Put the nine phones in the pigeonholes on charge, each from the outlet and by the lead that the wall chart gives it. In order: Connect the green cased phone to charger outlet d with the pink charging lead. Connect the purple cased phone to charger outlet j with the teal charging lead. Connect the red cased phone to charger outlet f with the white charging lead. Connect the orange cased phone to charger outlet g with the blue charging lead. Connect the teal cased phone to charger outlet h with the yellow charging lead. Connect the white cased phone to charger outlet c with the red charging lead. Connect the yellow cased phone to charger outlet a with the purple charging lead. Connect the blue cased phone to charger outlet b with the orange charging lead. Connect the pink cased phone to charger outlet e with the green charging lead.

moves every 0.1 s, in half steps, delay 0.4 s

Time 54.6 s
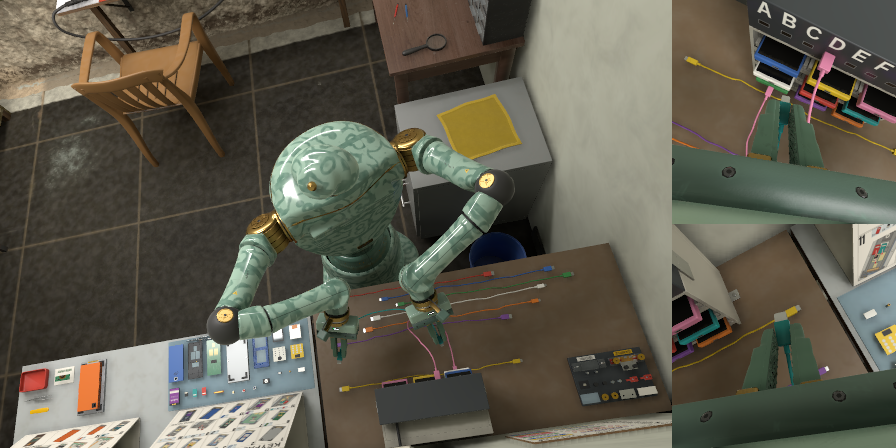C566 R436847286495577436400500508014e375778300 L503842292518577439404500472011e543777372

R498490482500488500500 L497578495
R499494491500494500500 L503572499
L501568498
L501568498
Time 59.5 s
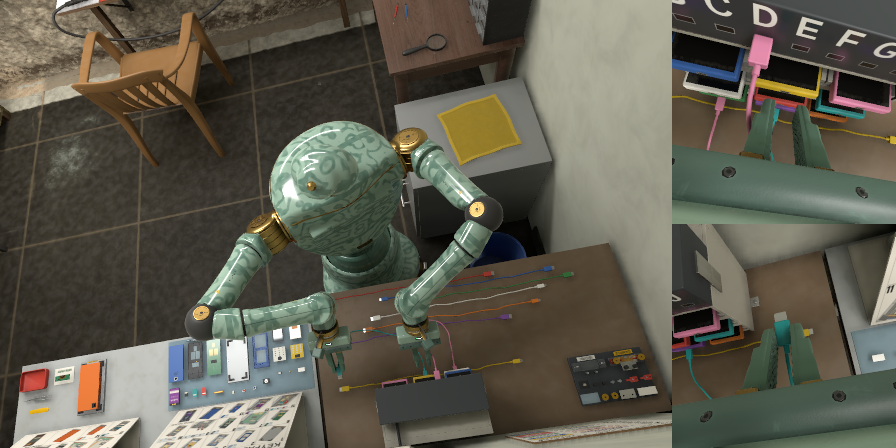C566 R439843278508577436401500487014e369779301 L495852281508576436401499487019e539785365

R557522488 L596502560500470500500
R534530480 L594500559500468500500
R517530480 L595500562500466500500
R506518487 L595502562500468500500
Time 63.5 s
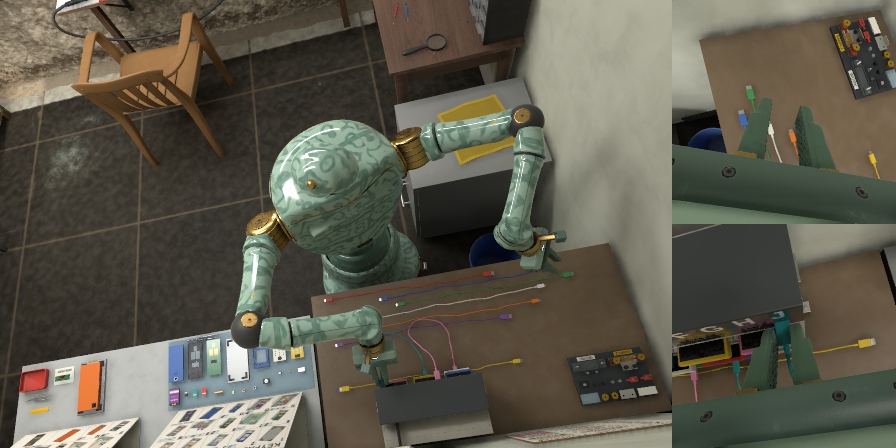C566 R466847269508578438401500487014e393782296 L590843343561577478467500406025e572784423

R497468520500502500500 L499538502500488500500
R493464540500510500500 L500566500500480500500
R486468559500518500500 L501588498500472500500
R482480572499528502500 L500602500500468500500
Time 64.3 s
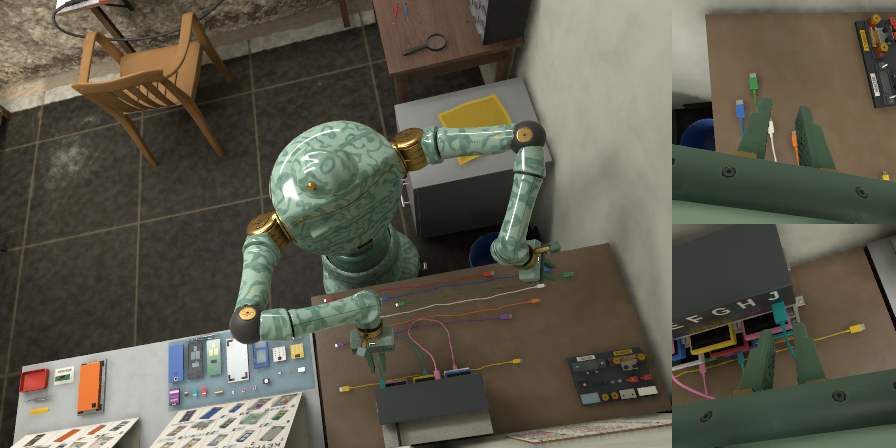C566 R463840280501576436400500499019e396774300 L590863342564577492487500401025e572790410

R477498585500538500500e552496515 L497550501497484501500
R479500581500538500500e552500515 L499524502500492500500
R479504580501538503506 L499506502
R481522568501538503500
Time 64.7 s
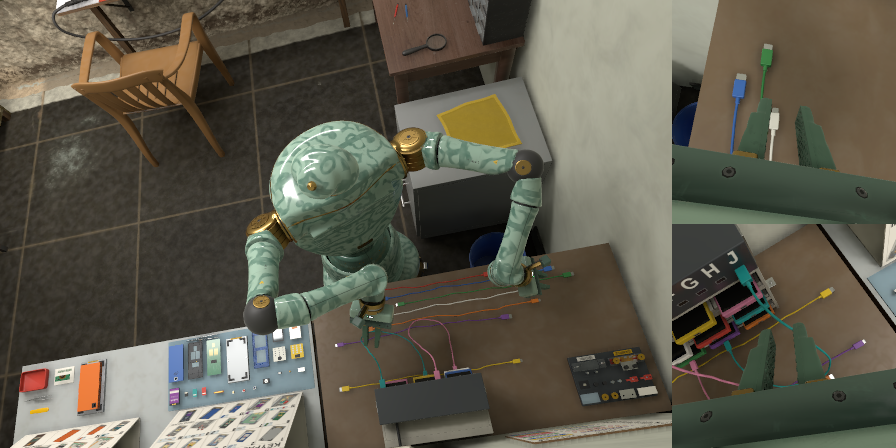C566 R459839298484576438403500526019e407770304 L590883342564576507510500401025e570801397

R486540554502538501500
R488560540502538501500
R492574531500538500500
R492578525500536500500
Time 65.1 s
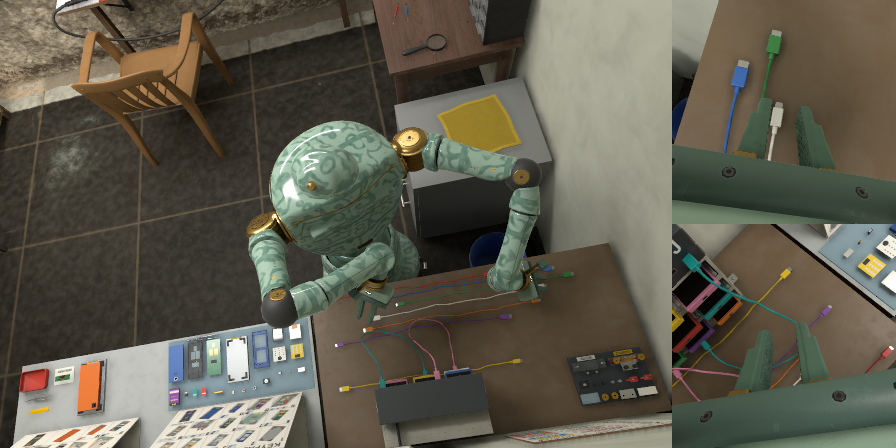C566 R455841314467576444414500551025e418771307 L590886342564576509514500401025e569803395

R492578523500536500500e525584483
R492580523500536500500
R494580523500536500500
R494578523500536500500
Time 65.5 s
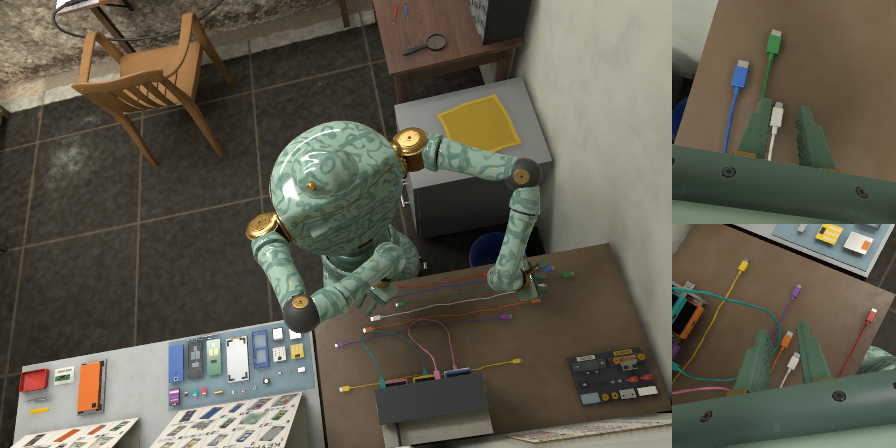C566 R453856321453576456432500573025e427785304 L590886342564576509514500401025e569803395

R500576519501534498500
R516562501501524498500
R531546483501514498500
R536528474500506500500
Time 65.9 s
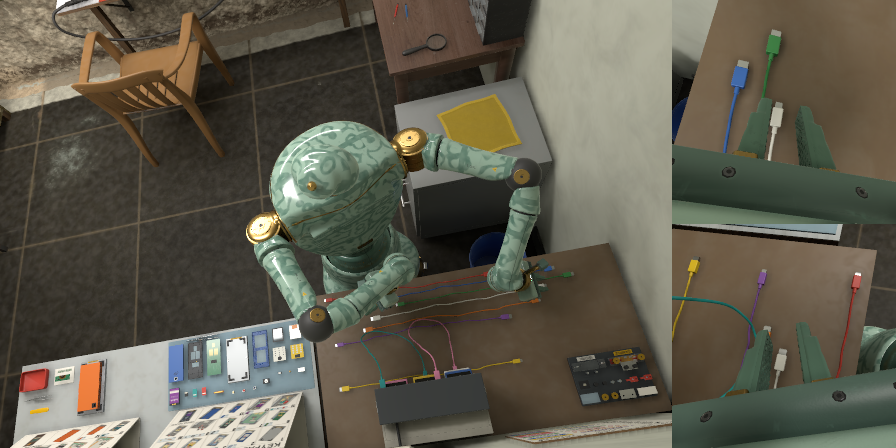C566 R452873326442576470455500589025e430803302 L590886342564576509514500401025e569803395

R531514477
R519506487501500498500
hold
hold
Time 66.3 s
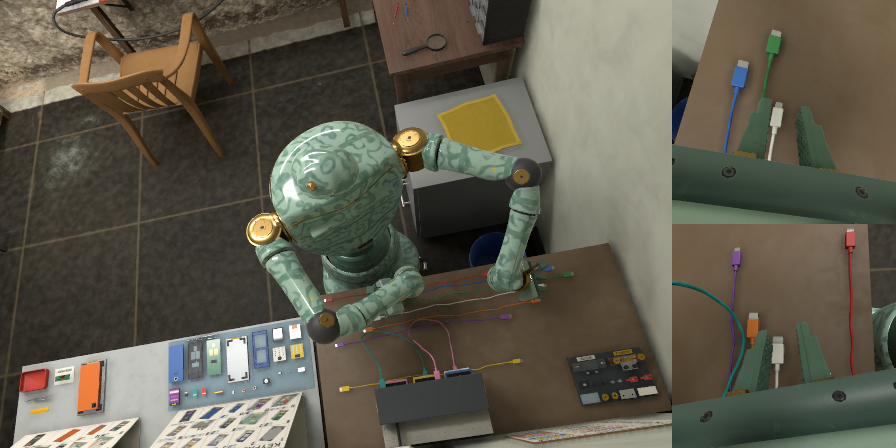C566 R457884324439576478467500594025e433812303 L590886342564576509514500401025e569803395

R500498500
R500500500 L497500501500500500485
R499510502500498500500e498514499 L487508500
R497520501 L477516501500498500500
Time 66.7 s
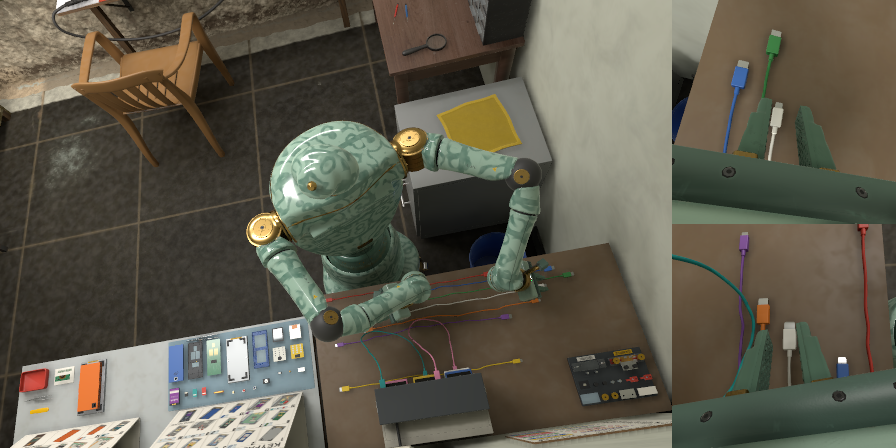C566 R460885322439577479467500594025e434812304 L590886342564576509514500401025e569803395

R497526501500498500500 L474522502500496500500
R499528502 L476526502
R499526502 L485526501
R499520502 L495524503
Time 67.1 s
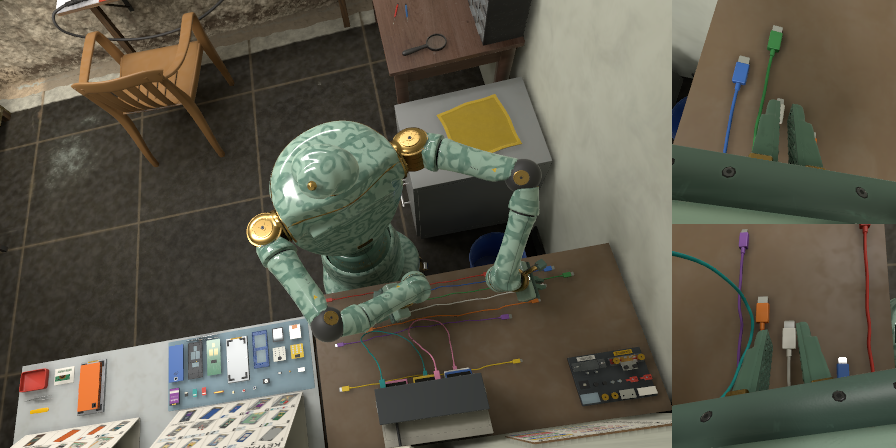C566 R460887322439577478466500594025e434814304 L588888342564576509514500401010e569804394

R499512502 L499514502
L500504500497500501511
R500502500 L499502497
L503502497
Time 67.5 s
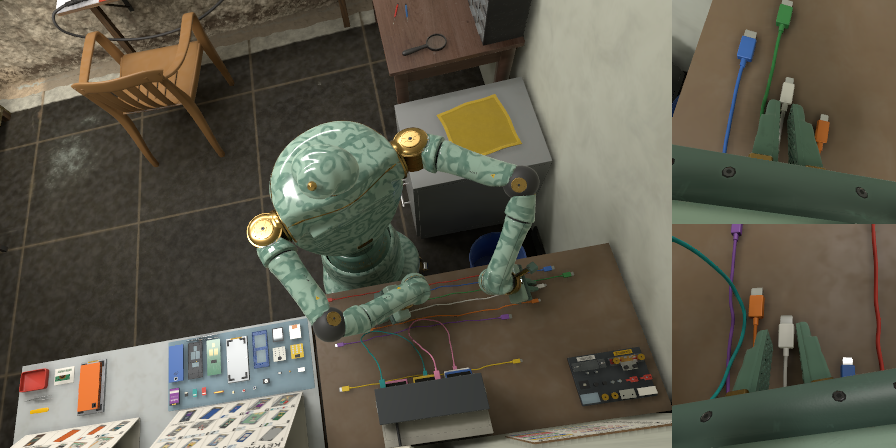C566 R460893322440576478465500594025e435818305 L585894342564576510515500401010e567808392

L511502499
L521502501500500500500
L528504505
L528504505
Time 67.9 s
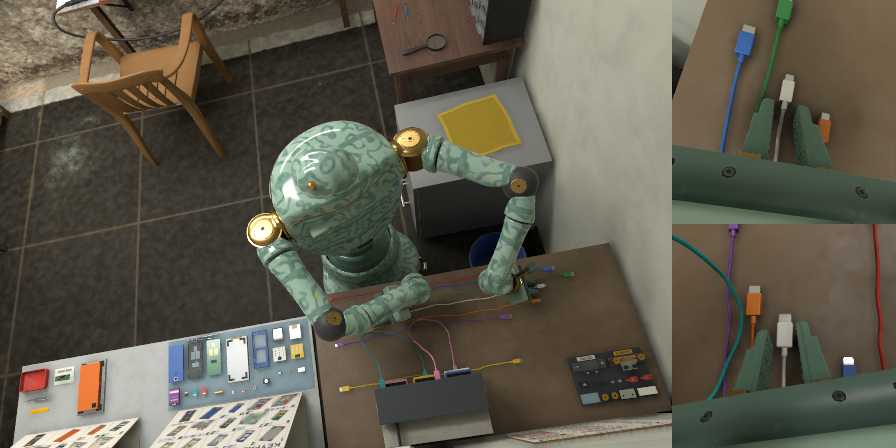C566 R460893322440576477465500594025e435819305 L584894342563577510515500401021e567808391

L520504505
hold
hold
R500502500500500500475 L506504502501500498479
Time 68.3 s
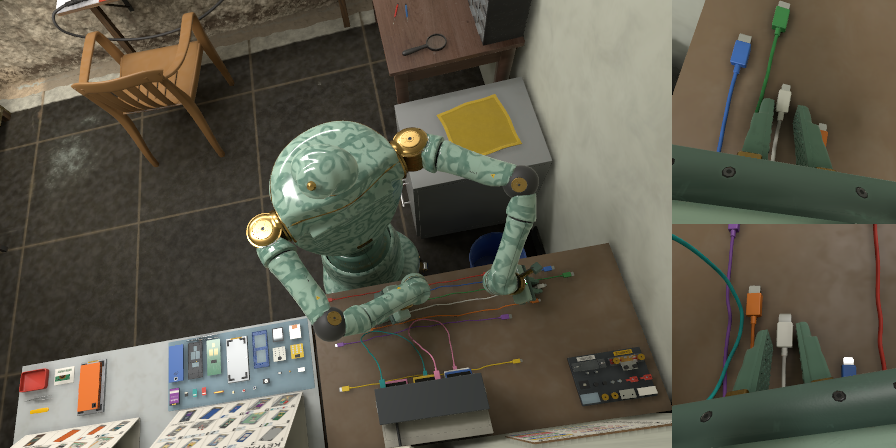C566 R460893322440577477465500594025e435819305 L588894342563577510515500401021e568808393

hold
L505504497
hold
hold
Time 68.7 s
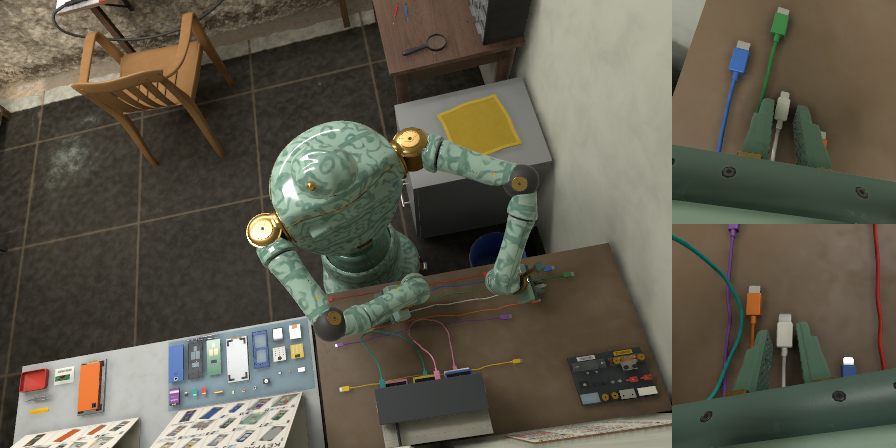C566 R460893322440577477465501594014e435819305 L589894343563577511516500401011e568808393

hold
R499486502 L501484498
R501466503502498501500 L501460498497502501500
R505442510500490500500 L490428499500512500500
R507428522500480500500 L478408497500524500500
R513424525500472500500 L465404490500532500500
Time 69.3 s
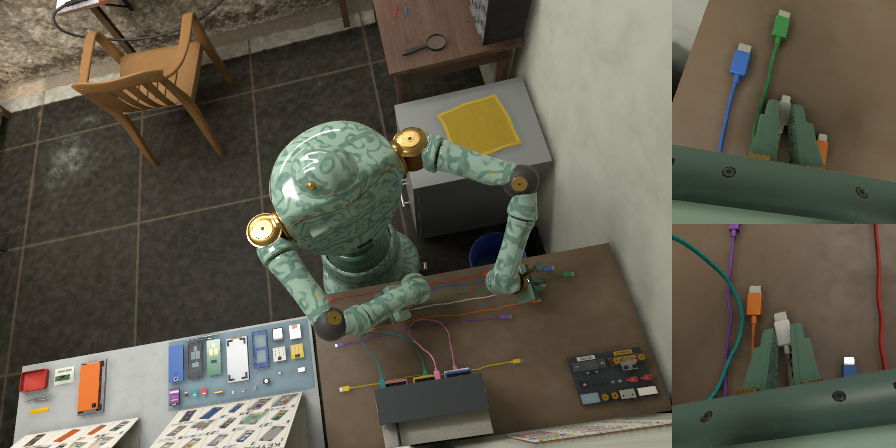C566 R460893322440576477465501594014e435818305 L590894343564576511516500401011e568808393

R513426523500468500500e518440517 L453410482500536500500
R504428508500466500500e503438510 L437424468501538498500
R491432489500464500500e487434502 L424434457501538498500
R479436468500464500500e467432493 L417442451500538500500
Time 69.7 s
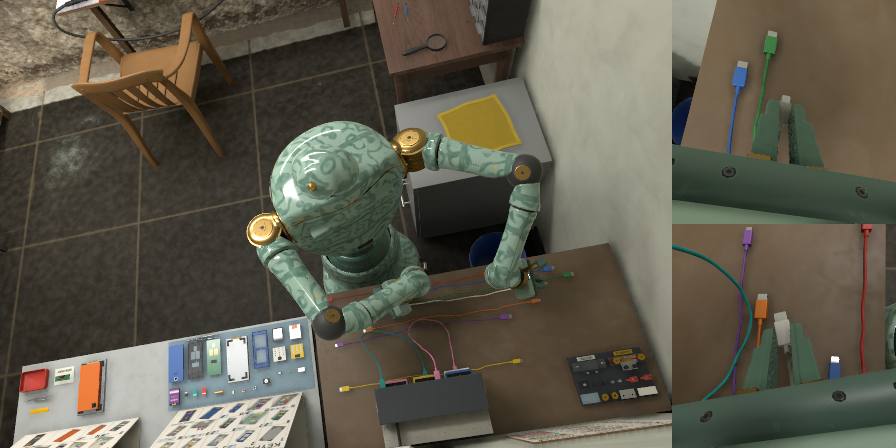C566 R461880325443577471456500590014e437806306 L587878342564577502503499400011e570796400

R473436455500464500500 L415444450500540500500
R471438450499464502500 L415444450500540500500
R471438448499464502500 L415444450500538500500
R471438448500466500500 L415444450500538500500
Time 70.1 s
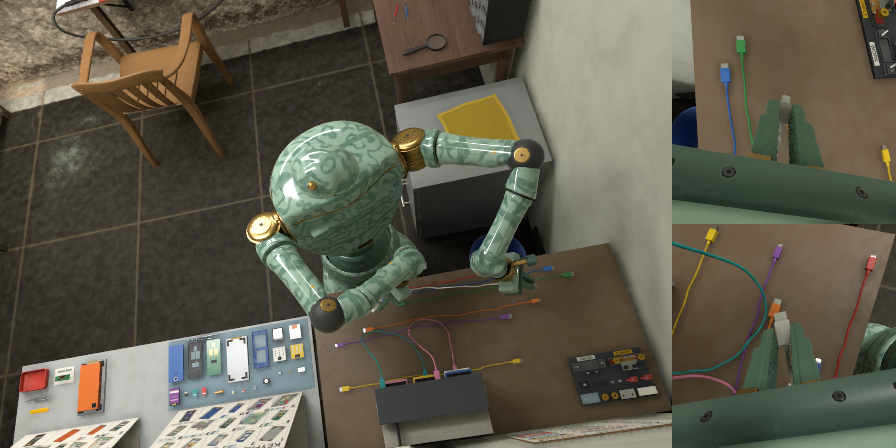C566 R461865325452577457433500575014e434792306 L573862334562576484475500403011e567787400

R469438447500466500500 L415446450500540500500
R469444447498464499500 L414452450500540500500
R468454445498464499500 L412464449500538500500
R466472440500464500500e398490491 L408480448500538500500
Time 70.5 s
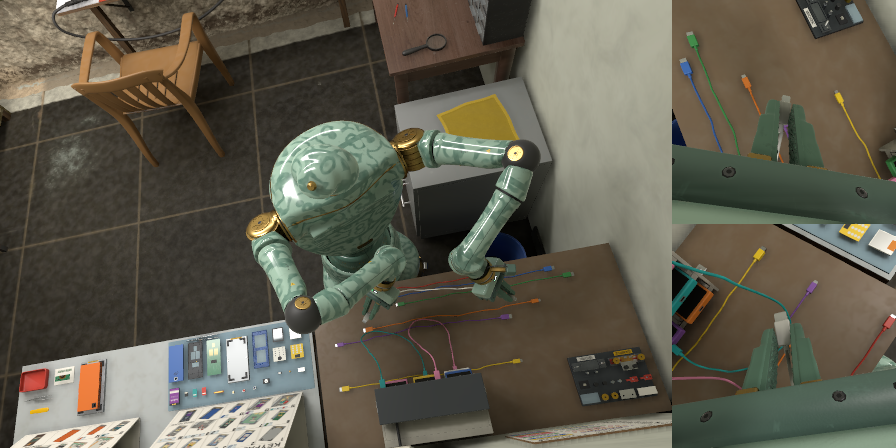C566 R455852314466577446416500554014e419777304 L555850323555576466448500415011e562779395

R461490434500464500500 L403494444500540500500
R458502431498466499500 L404500442500540500500
R459508429498466499500 L401502443499540502500
R459510433500466500500 L402504446499538502500
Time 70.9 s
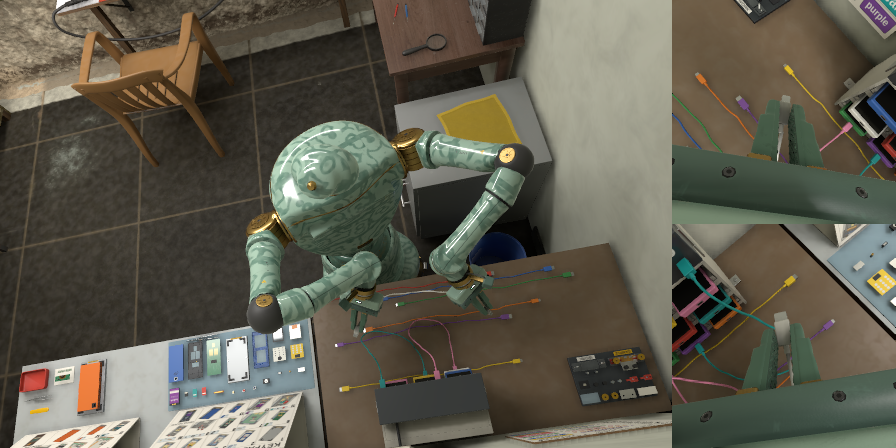C566 R448841302482577439404500529014e398770303 L536841312543576452426500433011e556776388

R462508438500468500500 L402506446500540500500
R472506452498476499500 L403508444500540500500
R481504468498484499500 L410514448497536501500
R491502484 L439548462497524501500e477550461
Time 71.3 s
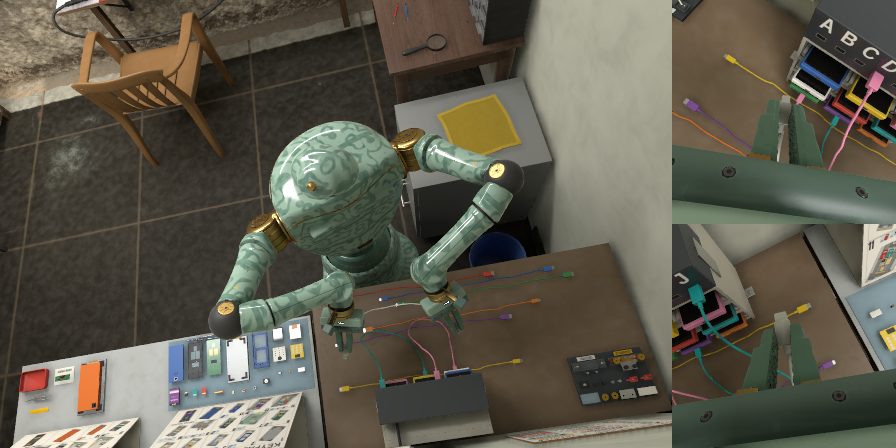C566 R440842287498577436400500503014e373775302 L515841299527577442409500458011e548778377

L473580480499512502500
L494586492
L501578496
L501570496
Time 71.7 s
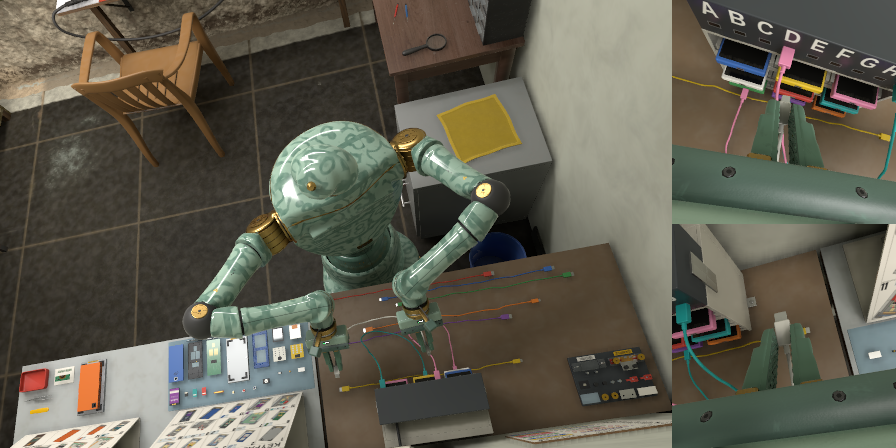C566 R434843277509577436401501487014e360780304 L495844287511577437401500484011e541784367

L501568496
L501560496
L501548498
L500526500
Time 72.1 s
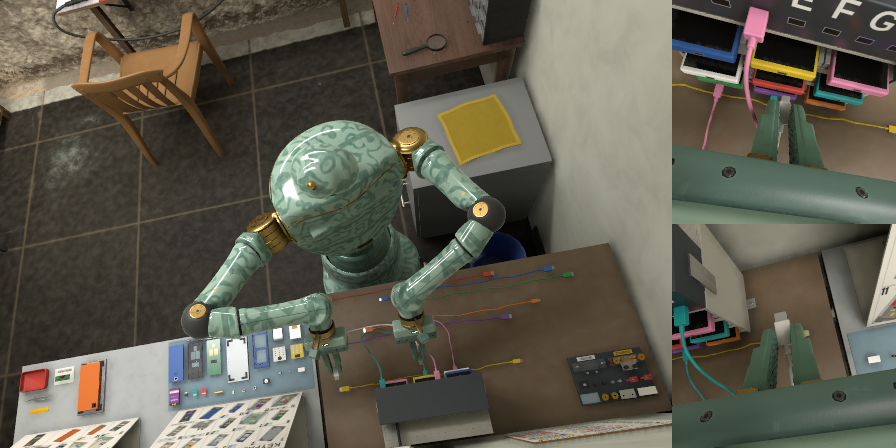C566 R434843277509577436401500487014e360780304 L493862285508577436401500487011e540795363

hold
hold
hold
hold
